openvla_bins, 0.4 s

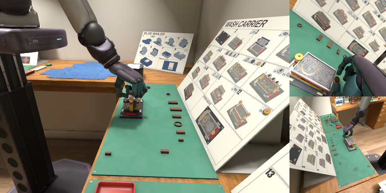R -47 11 572, -3 92 39, 100 5 -6, 8, tips 16 31 106, 21 64 108, 6 44 72, -10 40 64, -22 40 58. Base. Camera 1186, 3 -92 -39

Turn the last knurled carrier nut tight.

128 128 128 128 128 128 0 126 133 128 129 122 127 128 128 128 128 128 128 128 128 128 128 128 128
